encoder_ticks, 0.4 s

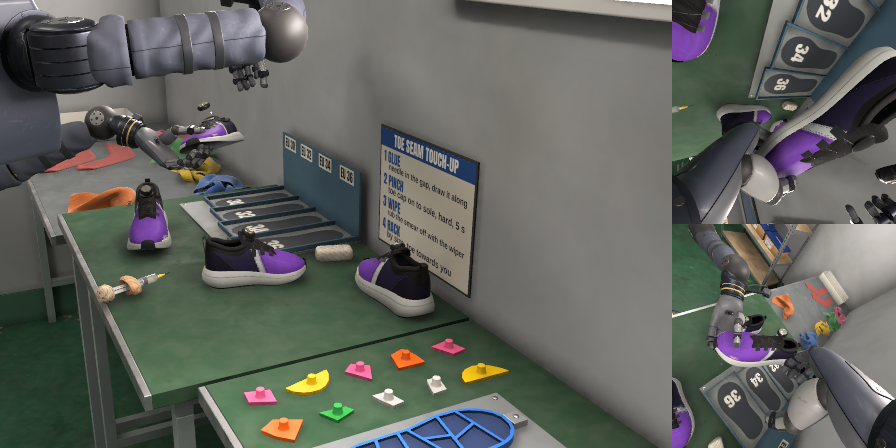R joints 94 40 -80 85 104 -81 -34, 565 -159 1229, 1 -21 -98, 18 96 -21, 59, tips 15 10 125, 21 84 126, 4 84 126, -12 83 122, -28 85 109. L joints 12 13 -36 114 -129 48 -25, 474 -94 1113, 42 -84 34, -8 34 94, 22, tips 15 -27 124, 21 -66 125, 4 -63 125, -12 -58 121, -28 -62 109. Torso joints 844. Base. Camera -666 -1238 1504, 77 54 -34, 58 -82 0
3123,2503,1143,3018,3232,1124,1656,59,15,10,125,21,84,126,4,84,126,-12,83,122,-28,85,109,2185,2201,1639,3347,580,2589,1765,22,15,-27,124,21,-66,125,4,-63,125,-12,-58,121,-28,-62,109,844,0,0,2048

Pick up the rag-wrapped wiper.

3074,2659,1173,3040,3214,1205,1716,50,15,12,124,21,82,125,4,82,125,-12,83,122,-28,85,109,2180,2205,1636,3338,584,2575,1749,7,10,-53,114,20,-44,117,4,-54,121,-12,-55,120,-28,-62,109,853,0,0,2048
